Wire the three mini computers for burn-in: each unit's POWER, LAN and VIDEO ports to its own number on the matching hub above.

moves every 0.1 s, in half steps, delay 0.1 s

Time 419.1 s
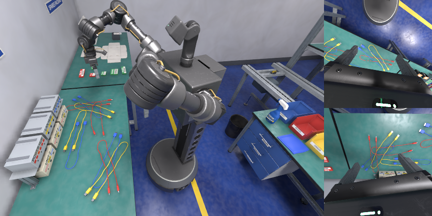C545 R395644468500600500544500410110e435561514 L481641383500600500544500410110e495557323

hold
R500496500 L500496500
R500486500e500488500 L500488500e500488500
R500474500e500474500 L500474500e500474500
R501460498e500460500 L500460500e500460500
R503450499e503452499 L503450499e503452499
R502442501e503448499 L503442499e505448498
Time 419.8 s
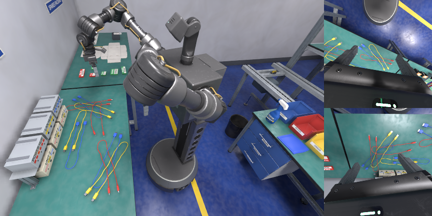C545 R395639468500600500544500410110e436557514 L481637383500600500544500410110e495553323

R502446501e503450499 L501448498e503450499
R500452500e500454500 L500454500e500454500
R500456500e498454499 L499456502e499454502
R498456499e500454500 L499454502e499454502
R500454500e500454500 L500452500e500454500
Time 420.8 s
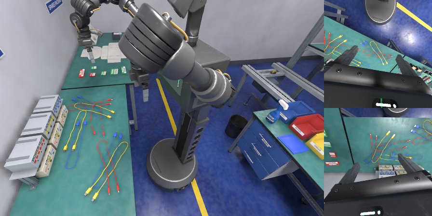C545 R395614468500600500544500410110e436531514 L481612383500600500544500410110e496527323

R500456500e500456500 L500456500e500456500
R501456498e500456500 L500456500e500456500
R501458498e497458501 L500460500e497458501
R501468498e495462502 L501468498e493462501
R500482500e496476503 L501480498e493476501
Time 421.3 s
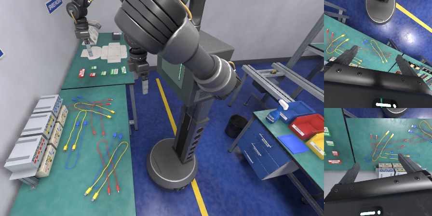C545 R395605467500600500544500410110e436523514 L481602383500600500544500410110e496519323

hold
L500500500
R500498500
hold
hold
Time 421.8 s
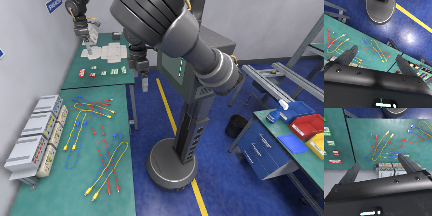C545 R395603468500600500544500410110e435520514 L481600383500600500544500410110e495516323

hold
B500500506
B500500517
B500500530
R501498494 B500500541
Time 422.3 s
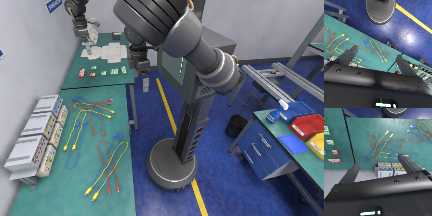C545 R395603465500600500546500411110e434520512 L482600382500600500546500411110e497516322

B500500551
L503500495 B500500561
R502498496 B500500567
B500500574
R501498498 B500500578
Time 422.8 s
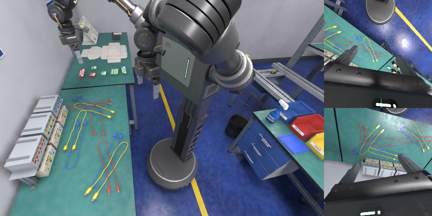C545 R390603434500600500562500421110e419520488 L492600370500600500562500421110e518516314

B500500581
B500500581
B500500579
B500500575
B500500569
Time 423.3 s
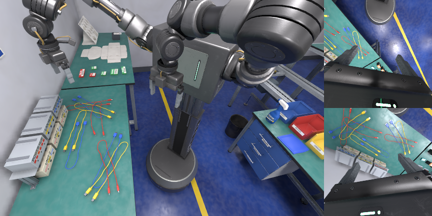C545 R394602388500600500582500442110e407520448 L510600356500600500582500442110e551516310

B500500562
B500500553
B500500542
R498500504 B500500532
B500500520
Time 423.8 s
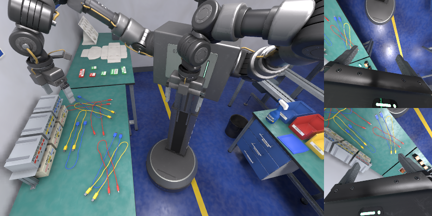C545 R406602356500600500592500461110e405520417 L526600349500600500592500461110e576516314

hold
R497500505 L496498503
hold
hold
hold
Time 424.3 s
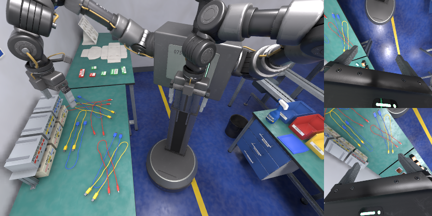C545 R408602352500600500593500464110e406520413 L528600349500600500593500464110e579516315

hold
hold
hold
hold
R486524506493500501460 L517506473500494500500
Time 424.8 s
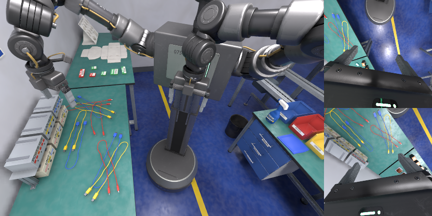C545 R408602352500600500593500464110e405520413 L528600349500600500593500464110e579516315

R471552512485500503460 L536512440500486500500e557504482
R459578517474500507460 L556518414500478500500e585504479
R453586516467498508460 L569520405500474500500e598510476
R448596522462498507460 L586522405500472500500e610526471
R441602526462500507460 L598524402500472500500e618518485
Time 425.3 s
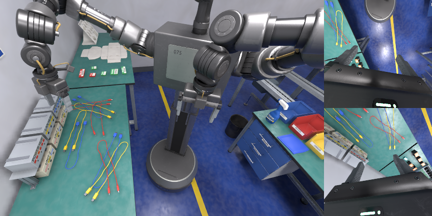C545 R401615354497599485594498465077e397531424 L537603334500600500597500476110e593517311

R441608528462500507473 L608524410498472499500e623516497
R439610527462502507500 L615524418498470499500e624520504
R439612527462502507500 L616524432498472499500e619518514
R438614529461502509500 L615522440500472500500e613518521
R437612530461502509500 L604520455500476500500e599522522
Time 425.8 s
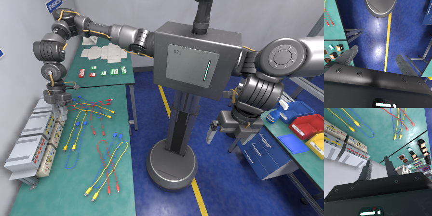C545 R387641360491589456594492466036e388564451 L563609313500600500600500500110e623523309

R437610530462502507500 L586516468498480499500
R438606529462502507500e545614578 L554510483
R436604528461504509500
R439598527461504509500
R442592524462504507500
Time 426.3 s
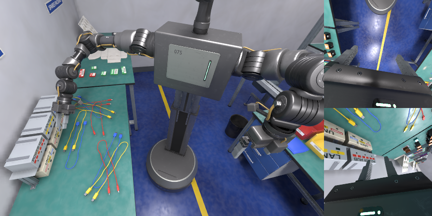C545 R372668367485571431594488468036e397595472 L581612306499600500599501514110e640527313

R452580523468502506500
R462570516479500505500
R470582500503492508500
R475600483526484511500
R475610474538480513500
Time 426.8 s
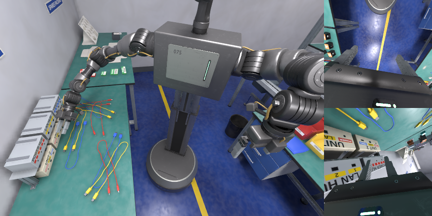C545 R361688372483555418595486471036e406618472 L581612306500600500599500513110e640527312

R476606476539482511500
R485568485528488508500
R494528495
hold
hold
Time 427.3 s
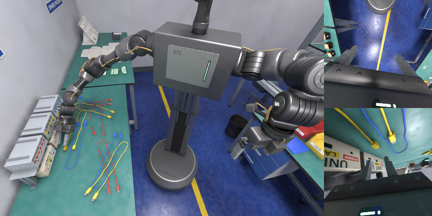C545 R356708367487572432598500481036e403624453 L580612306500600500599500513110e640527312

hold
hold
L499500497
L499500497
R500500500
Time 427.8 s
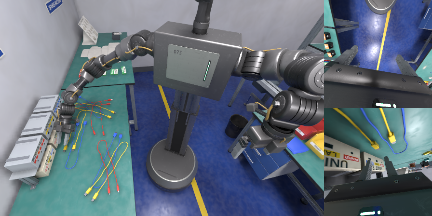C545 R357708367487572432598500481036e403624453 L580612306500600500599500513110e640527312

hold
hold
hold
R500500500500500500489
hold
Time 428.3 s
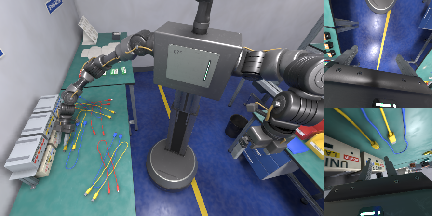C545 R356708367487572432598500481036e403624452 L580612306500600500599500514110e640527312

hold
hold
R502502501
R499514511500494500500
R496530521500490500500
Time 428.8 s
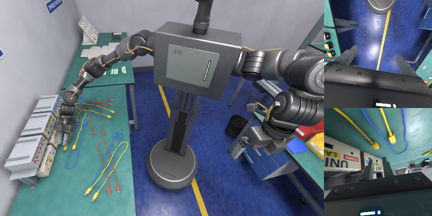C545 R357708367487572432598500481025e403624453 L580612306500600500599500514110e640527312

R495544518
R496552507
R500546500
R501534498 L501500498
R501516498
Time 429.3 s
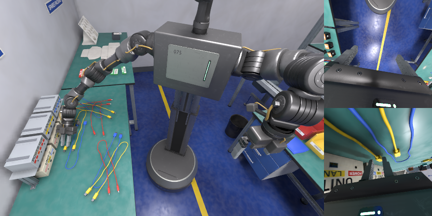C545 R356720370490572431599500486025e405630445 L580612306500600500599500513110e640527312

R500504500
hold
hold
hold
hold
hold
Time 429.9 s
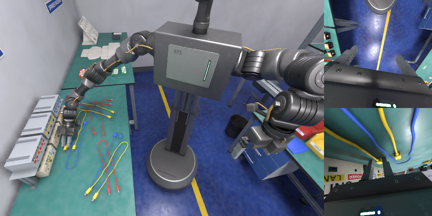C545 R356720370490572431599500485025e405630444 L580612306500600500599500514110e640527312

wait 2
R501500503500500500475
hold
R499498502
hold
R501496503
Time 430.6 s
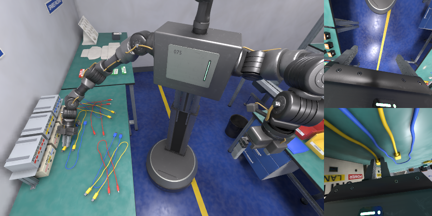C545 R356720370490572432599500485014e405630445 L580612306500600500599500514110e640527312

R505496507
R505498512
R505502512
R503502506
hold
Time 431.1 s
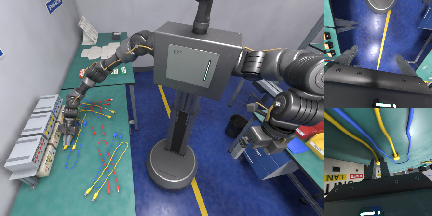C545 R357720372490572432599500485014e406630447 L580612306500600500599500514110e640527312

hold
R500500500500500500520
hold
hold
hold
hold
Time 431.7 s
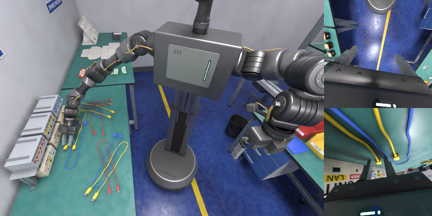C545 R357720372490572431599500485034e406630447 L580612306500600500599500514110e640527312

hold
R500498500
R500484500
R500468500
R499448502
R502440501
R502452501
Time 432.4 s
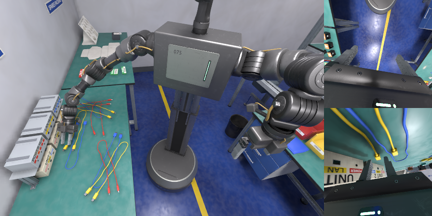C545 R357715372490572432599500485034e404627452 L580612306500600500599500514110e640527312

hold
hold
hold
hold
R507498495517500498503
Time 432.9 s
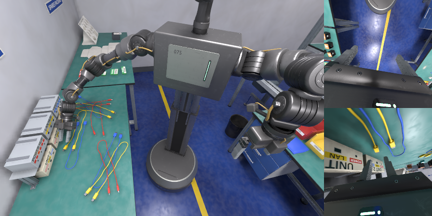C545 R357709372490572432599500485034e403623455 L580612305500600500599500514110e640527312

R512498490534500495500
R507498483541500494500
R501506485539498493500
R497506489527498496500
hold
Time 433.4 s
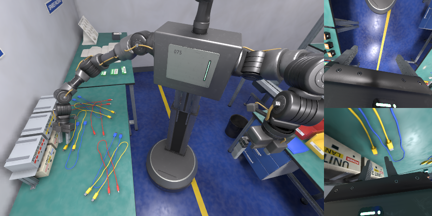C545 R358709370493586450599500486037e399620446 L581612306500600500599500514110e640527312

hold
hold
R500498500
hold
hold
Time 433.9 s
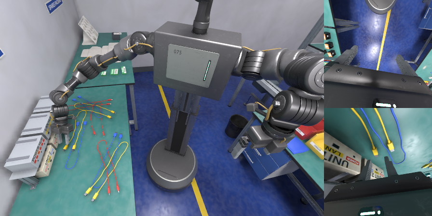C545 R358710370494589455599500486037e398620443 L580612306500600500599500513110e640527312

hold
hold
hold
hold
R504494500483500502500
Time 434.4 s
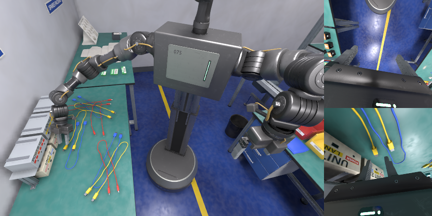C545 R358710369494589455599500486037e398620442 L580612306500600500599500514110e640527312

R505492498466500505500
R496494498459500506500
R484498496459500506500
R481502497473500504500
R492504498487500502500
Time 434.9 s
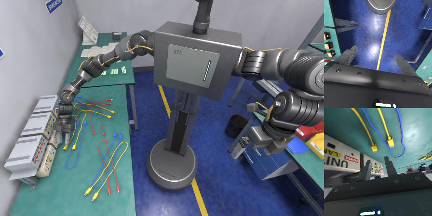C545 R357709369491576435599500486037e402623451 L581612306500600500599500514110e640527312

R497500496
hold
hold
hold
hold
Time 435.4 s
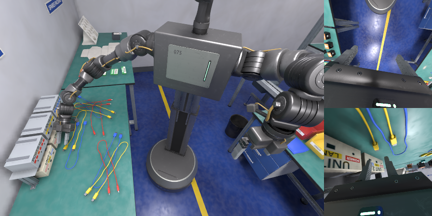C545 R356709368490572431599500486037e403624451 L580612305500600500599500514110e640527312

R501500503
hold
hold
hold
R500528500500500500495
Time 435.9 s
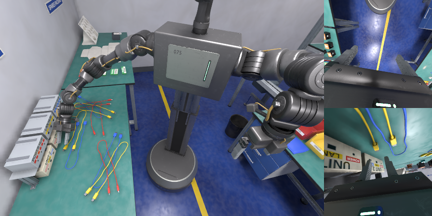C545 R356709369491572431599500486037e403624452 L580612305500600500599500513110e640527312

R497554501
R500562500
R498544499
R500526500
hold
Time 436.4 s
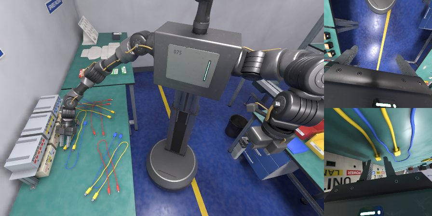C545 R356719369491572431599500486032e405630444 L580612305500600500599500513110e640527312

hold
hold
R500500500
hold
hold
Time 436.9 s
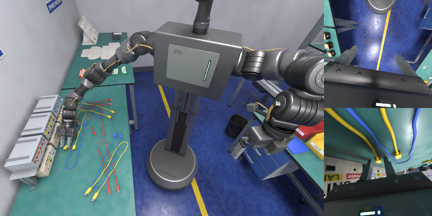C545 R356720369491572431599500486032e405631443 L580612306500600500599500514110e640527312

R501500498
hold
R500500500
hold
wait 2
R500500500500500500468
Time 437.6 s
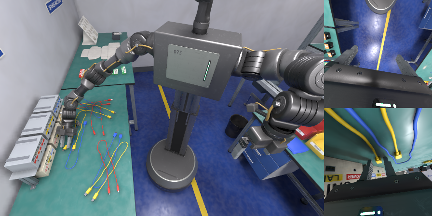C545 R356720369491572431599500486032e405631443 L580612306500600500599500514110e640527312

hold
hold
hold
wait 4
R500492500
R500476500
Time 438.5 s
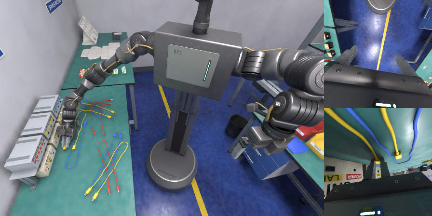C545 R356720369491572431599500486014e405631443 L580612306500600500599500514110e640527312

R510464507500508500500
R530458520500522500500
R544454532500540500500e519480616
R549452539499556502500e528484611
R540460541497566501500e536498586
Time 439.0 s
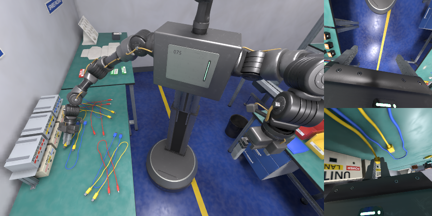C545 R360713372481573434596500473014e407627458 L580612305500600500599500513110e640527312

R524476542497572501500e544518559
R499492538498572499500
R480504535500572500500
R463512533500572500500
R452520531500572500500
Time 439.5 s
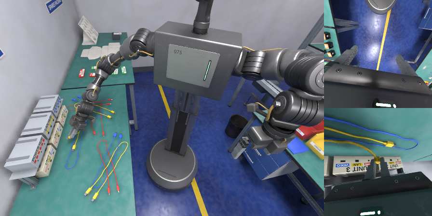C545 R364707381448572454566499425014e416631471 L581612306500600500599500514110e640527312

R449528528500564500500
R450532523502552501500
R452532518502534501500
R457528514
R470520509
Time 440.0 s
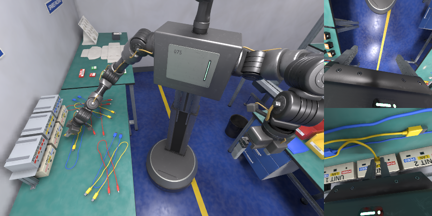C545 R352713388433572483524500403014e422643461 L580612306500600500599500513110e640527312

R486510506
R496504503500500500500
R500500500
hold
hold
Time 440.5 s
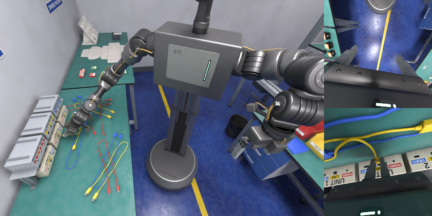C545 R348716389432572485522500402014e422644458 L580612306500600500599500514110e640527312

hold
R495498502501500494500
R492498503503500490500
R493498501502502492500
hold
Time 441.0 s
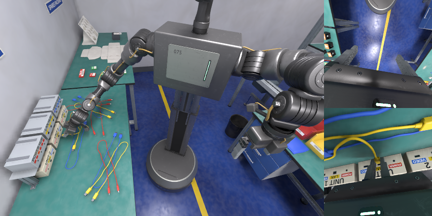C545 R347716389435574485522500402014e422644458 L580612306500600500599500514110e640527312

R498500499501500498500
hold
hold
hold
R497498501
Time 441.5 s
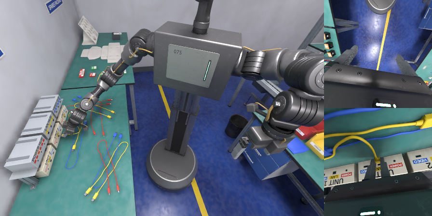C545 R347716389436576486522500402014e421644457 L580612306500600500599500514110e640527312

R496498500
R489498499
R486500497
R479500496
R478500495
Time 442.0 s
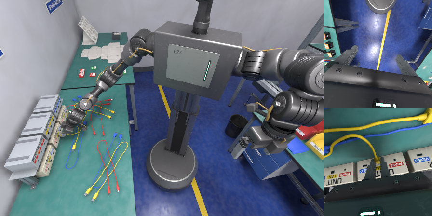C545 R345715389436576486522500402014e421644456 L580612306500600500599500514110e640527312

R475500496499500502500e487494486
R473498495497500505500
R475498496
R477498497
R489498499499502502500
